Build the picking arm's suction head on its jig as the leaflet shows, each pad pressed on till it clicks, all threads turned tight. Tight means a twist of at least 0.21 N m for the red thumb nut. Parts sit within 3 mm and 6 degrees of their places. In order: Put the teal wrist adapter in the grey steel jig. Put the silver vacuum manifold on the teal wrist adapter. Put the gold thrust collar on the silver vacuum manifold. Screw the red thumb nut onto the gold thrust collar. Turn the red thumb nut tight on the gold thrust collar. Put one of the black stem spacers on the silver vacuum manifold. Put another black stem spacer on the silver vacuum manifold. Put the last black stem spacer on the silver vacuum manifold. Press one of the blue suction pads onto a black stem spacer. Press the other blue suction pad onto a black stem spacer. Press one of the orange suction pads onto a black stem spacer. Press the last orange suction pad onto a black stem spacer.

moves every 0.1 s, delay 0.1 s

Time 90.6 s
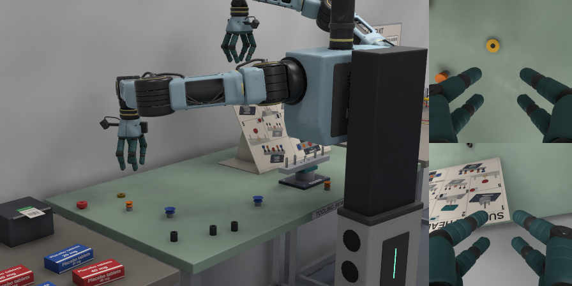C515 R518560752500600500420500440027t519479631i519522631m481522631r481479631e592524738 L436631677501600500523500597042t519529630i519471631m481471631r481529631e464567606

hold
hold
L501501499
hold
hold
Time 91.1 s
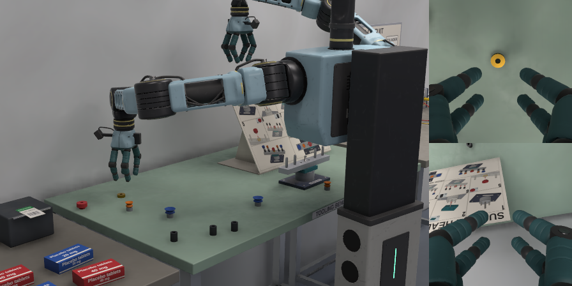C515 R518560752500600500420500440027t519479631i519522631m481522631r481479631e591524738 L434636676500600500524500597042t519529630i519471631m481471631r481529631e464568607

L501499500
hold
L502498501
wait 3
L502505499500502500500t500496500i500504500m500504500r500495500
L503510498500503500500
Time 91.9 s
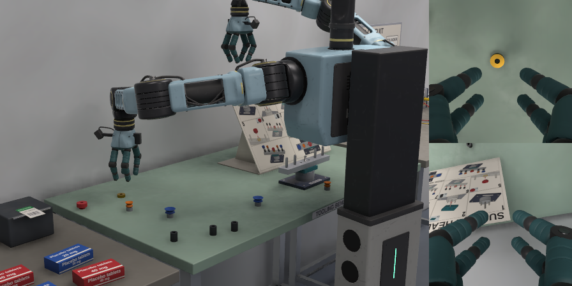C515 R518560752500600500420500440027t519479631i519522631m481522631r481479631e591524738 L434635677500600500524500597042t519529630i519471631m481471631r481529631e464568607

L503515497500504500500i500504500m500504500
L503516497500505500500t500499501
L502517496500505500500t500494499i500510498m500510498r500490498
L502517496500505500500t500498500i500504499m500504499r500495499
L502517496500504500500t500492498i500513497m500513497r500487497
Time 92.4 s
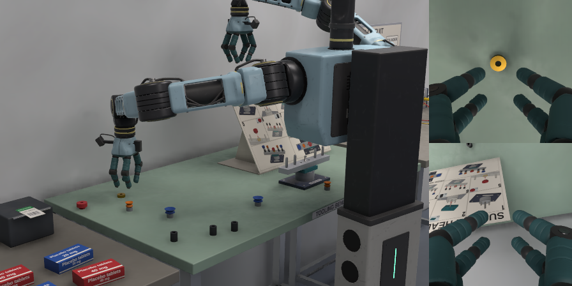C515 R518560752500600500420500440027t519479631i519522631m481522631r481479631e591524738 L434642676500600500531500595028t519523630i519478630m481479630r481521630e464569607

L502517497500504500500t500502501i500496501m500496501r500504501
L502516498
L502514499
L502510499
hold
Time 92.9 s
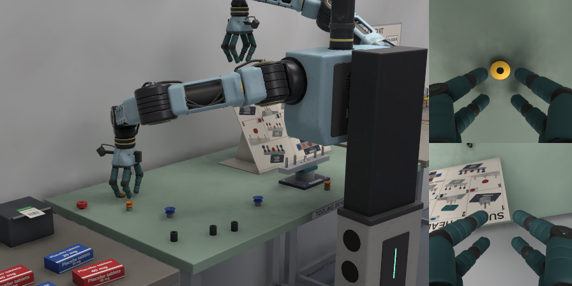C515 R518560752500600500420500440027t519479631i519522631m481522631r481479631e591524738 L435649675501600500535500594031t519524631i519477631m481477631r481523631e464571608

hold
Lr500501500
hold
Li500499501
L501499500m500499501
L500497499
L500496500
hold
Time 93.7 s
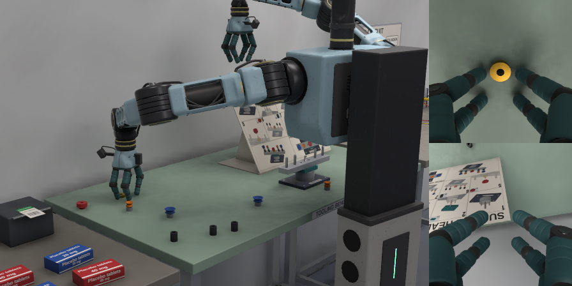C515 R518560752500600500420500440027t519479631i519522631m481522631r481479631e591524738 L434649674500600500535500594032t519524631i519476631m481476631r481524631e464571607

L501498500
L502501499
L502503499
hold
hold
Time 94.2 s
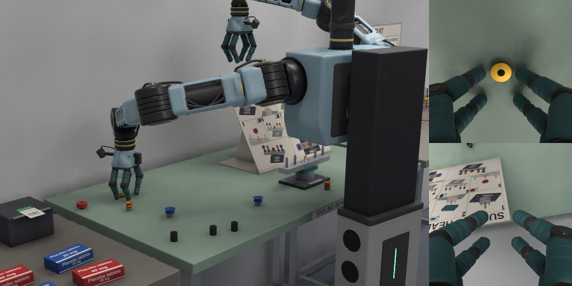C515 R518560752500600500420500440027t519479631i519522631m481522631r481479631e591524738 L434649674500600500534500594032t519524631i519476631m481475632r481524631e464571608

Lt500495500i500506499m500506499r500495500
Li500506500
Lt500495500m500506500
Lt500495500i500505500m500505500r500495500
Lt500495500i500505500m500505500r500495500
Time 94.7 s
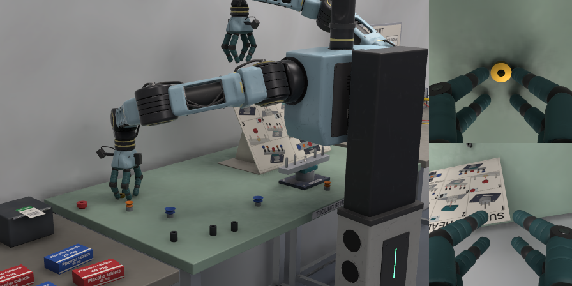C515 R518560752500600500420500440027t519479631i519522631m481522631r481479631e591524738 L434650674500600500534500594023t519519631i519480631m481481631r481519631e464571608

Lt500495500i500506500m500505500
Lt500500499i500501500m500505500r500495500
Lt500501499m500505500r500496500
Lm500505500r500496500
Lm500505500r500495500
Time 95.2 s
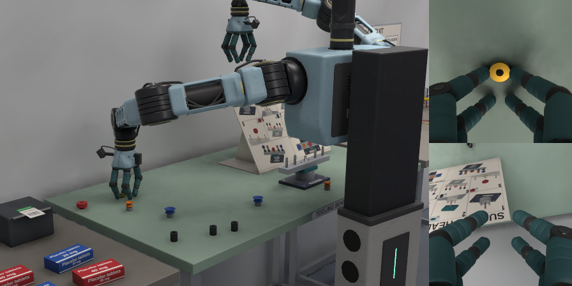C515 R518560752500600500420500440027t519479631i519522631m481522631r481479631e591524738 L434650674500600500534500594021t519518631i519480631m481488631r481512631e464571608

Lt500501500m500505500
Lm500505500r500495500
Lm500505500r500495500
hold
Lt500489496i500518493m500516491r500484492
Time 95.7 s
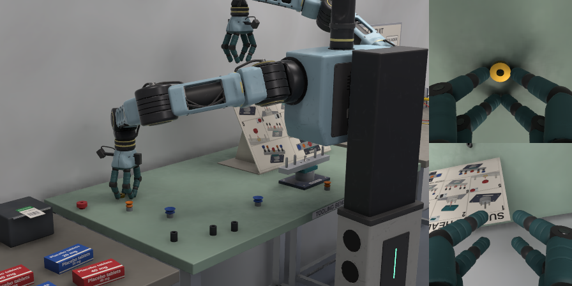C515 R518560752500600500420500440027t519479631i519522631m481522631r481479631e591524738 L434649674500600500534500594022t519519631i519480631m481494631r481507631e464571608

Lt500477490i500535482m500531478r500469479
L501500500t500470483i500543469m500540464r500460465
L501495500t500472484i500542470m500539465
L503491500t500479488i500533476m500538468r500462468
L511485502i500534475m500538467r500462467
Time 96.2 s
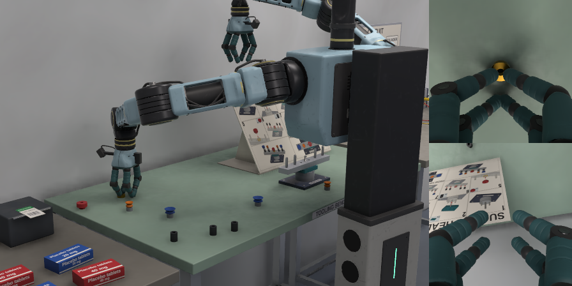C515 R518560752500600500420500440027t519479631i519522631m481522631r481479631e591524738 L434649675500600500535500594004t519510628i519490628m481496630r481505630e464571607

L522481505t500478487i500535474m500539466r500461466
L539480509
L552480512
L563480515e499493503
L569480517e498494508
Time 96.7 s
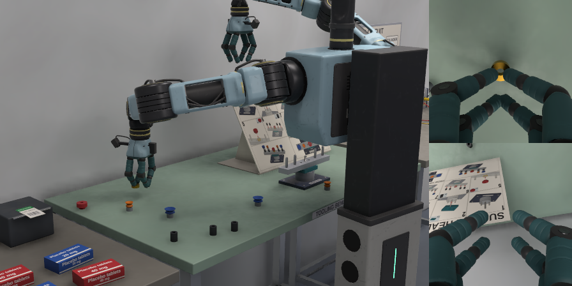C515 R518560752500600500420500440027t519479631i519522631m481522631r481479631e592524738 L450641678500600500534500594004t519510628i519490629m481496630r481505630e465569605

L573481518e498499513
L574483518e497503518
L574483518
L574484518
L575483518
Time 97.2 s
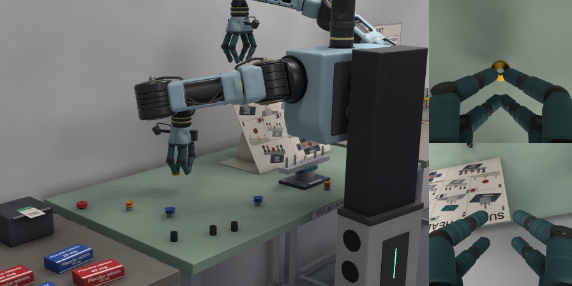C515 R518560752500600500420500440027t519479631i519522631m481522631r481479631e592523738 L480633687499600500534500594005t519510628i519489629m481496630r481505630e463569612

L575484518
L575484518
L575485518
L575486518e512506562
L575486518e518503566
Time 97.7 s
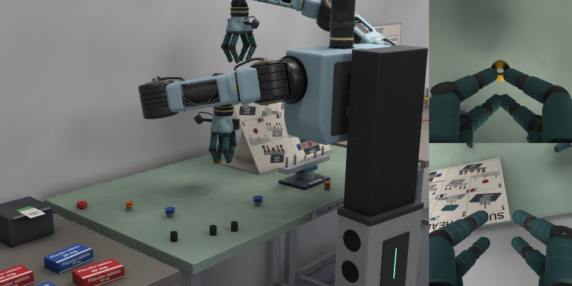C515 R518560752500600500420500440027t519479631i519522631m481522631r481479631e591523738 L511627695500600500534500594005t519510628i519489629m481496630r481505630e465572634

L575486518
L575487518
L575487517500499499500
L575488517
L574488517
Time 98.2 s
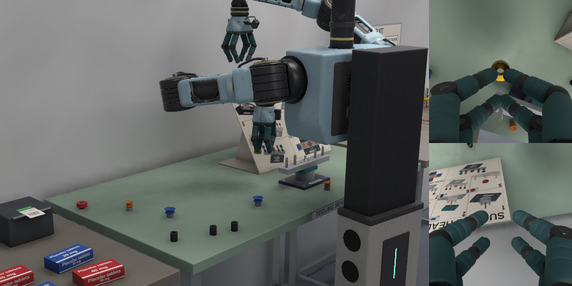C515 R518560753500600500420500440027t519479631i519522631m481522631r481479631e591523738 L542622703499600500534501594005t519510628i519489629m481496630r481505630e478573662

L573490518
L569492516
L562495514
L548499511
L534503508
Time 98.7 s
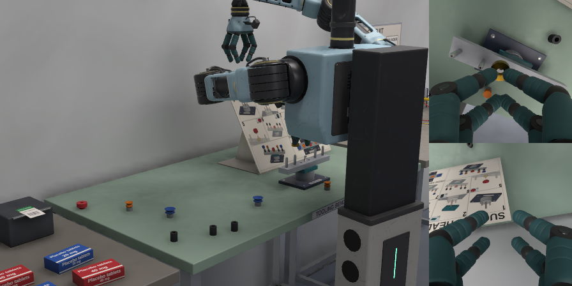C515 R519560753500600500420500440027t519479631i519522631m481522631r481479631e591523738 L570619710499600499534501594005t519510628i519489629m481496630r481505630e500572681

L519504504
hold
hold
hold
hold
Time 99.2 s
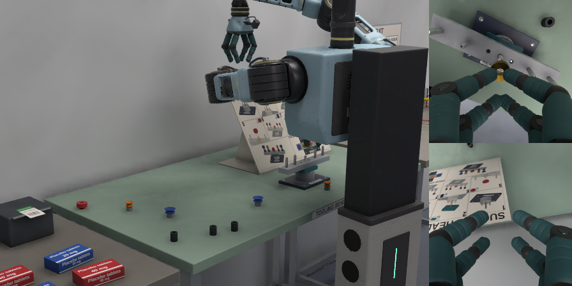C515 R518560753500600500420500440027t519479631i519522631m481522631r481479631e591523738 L574620711500600500534500594005t519510628i519489629m481496630r481505630e504572683

hold
hold
L499500499
L499501498
hold
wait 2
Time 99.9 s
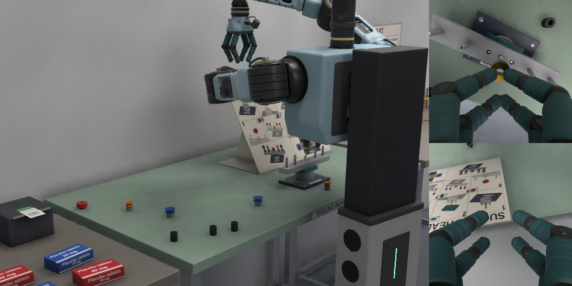C515 R519560753500600500420500440027t519479631i519522631m481522631r481479631e592523738 L574620711500600500534500594005t519510628i519489629m481496630r481505630e504573682

L500507499
L499514500
L499520500
L499520499
L500517499
L500514499
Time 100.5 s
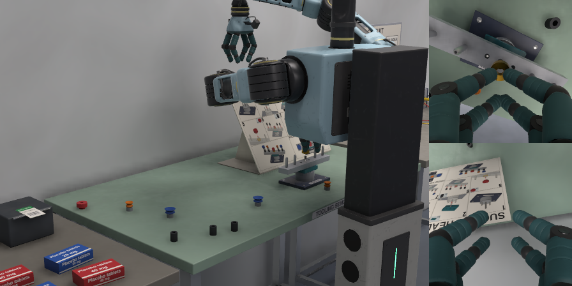C515 R519560753500600500420500440027t519479631i519522631m481522631r481479631e592523738 L574627711500600500534500594005t519510628i519489629m481496630r481505630e504575682

L500513499
L500512499
hold
hold
hold
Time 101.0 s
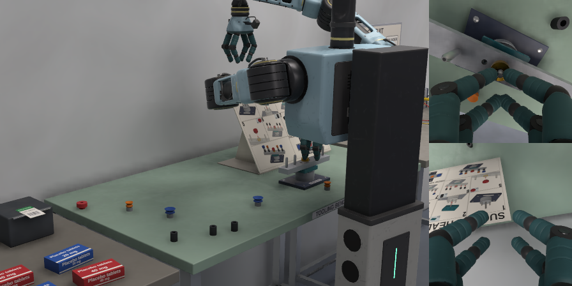C515 R519560753500600500420500440027t519479631i519522631m481522631r481479631e592523738 L574632711500600500534500594005t519510628i519489629m481496630r481505630e504577681

hold
L500500499t500480489i500534476m500535471r500465471
Lt500492497i500518490m500517488r500483488
Lt500507502i500497500m500491499r500508499
Lt500513503i500488502m500481501r500518501
Lt500514504i500485503
L500500499t500512503
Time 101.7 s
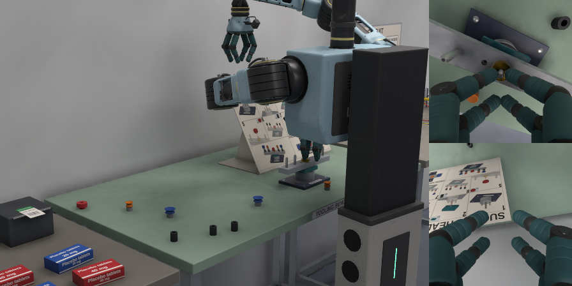C515 R519560753500600500420500440027t519479631i519522631m481522631r481479631e592523738 L574632711500600500534500594017t519518630i519484630m481486630r481514630e504577681

Lt500503501i500495501
Lr500502500
L500496498t500498499
L500490498
L496481497500499500500i500501500
